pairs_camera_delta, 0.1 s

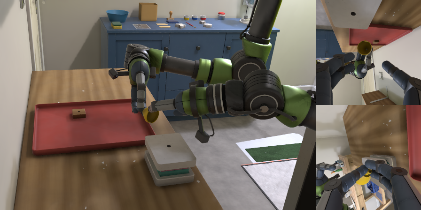R -47 9 905, 5 86 -50, -12 50 86, 0, tips 0 -9 144, 12 2 144, -12 9 146. L 19 7 803, -54 12 83, -84 1 -54, 52, tips 0 35 145, 12 -34 147, -12 -34 146. Base. Camera 532, 6 -90 -43

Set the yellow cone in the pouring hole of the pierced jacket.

R: position x=+1 y=+1 z=-11 rotation rx=-10.6 ry=+8.2 rz=-10.4 thumb thumb_x=+0 thumb_y=+6 thumb_z=-3 index index_x=+0 index_y=+0 index_z=+0 middle middle_x=+0 middle_y=-7 middle_z=-3 | L: position x=-6 y=-3 z=+6 rotation rx=+0.9 ry=-0.9 rz=+0.7 grip=+1 thumb thumb_x=+0 thumb_y=+0 thumb_z=+0 index index_x=+0 index_y=+0 index_z=+0 middle middle_x=+0 middle_y=+0 middle_z=+0 | base forward=+0 left=+0 turn_left=+0.0
